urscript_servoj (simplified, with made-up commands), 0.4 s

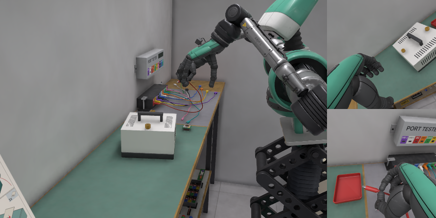R joints 142 61 -122 131 -115 65 -63, 508 -147 193, 23 40 -89, 86 -51 -1, 0, tips 18 37 107, 19 52 108, 7 45 63, -10 43 56, -22 42 51. L joints -31 85 87 131 94 -96 36, 373 332 307, 0 0 -100, -100 0 0, 61, tips 15 -9 125, 21 -85 126, 4 -85 125, -12 -86 122, -27 -87 110. Torso joints 190. Base. Camera 247 1326 538, 22 -93 -30, -97 -23 1
right: servoj([2.4833, 1.0583, -2.1254, 2.2947, -2.0135, 1.1408, -1.0948])
right: rq_move(255)
right: set_thumb([0.018, 0.037, 0.107])
right: set_index([0.019, 0.052, 0.108])
right: set_middle([0.007, 0.045, 0.063])
right: set_ring([-0.010, 0.043, 0.056])
right: set_little([-0.022, 0.042, 0.051])
left: servoj([-0.5394, 1.4769, 1.5121, 2.2897, 1.6456, -1.6820, 0.6291])
left: rq_move(94)
left: set_thumb([0.015, -0.009, 0.125])
left: set_index([0.021, -0.085, 0.126])
left: set_middle([0.004, -0.085, 0.125])
left: set_ring([-0.012, -0.086, 0.122])
left: set_little([-0.027, -0.087, 0.110])
set_torso([0.190])
set_base([0.000, 0.000, 0.0000])

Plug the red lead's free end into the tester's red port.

right: servoj([2.4068, 0.9867, -2.1462, 2.1084, -2.0749, 1.2415, -0.9329])
right: set_thumb([0.019, 0.046, 0.102])
right: set_index([0.021, 0.044, 0.103])
left: servoj([-0.5359, 1.4792, 1.5155, 2.2872, 1.6490, -1.6859, 0.6293])
left: set_index([0.021, -0.084, 0.126])
left: set_middle([0.004, -0.084, 0.125])
left: set_little([-0.027, -0.087, 0.109])
set_torso([0.189])
set_base([0.000, 0.000, 0.0004])
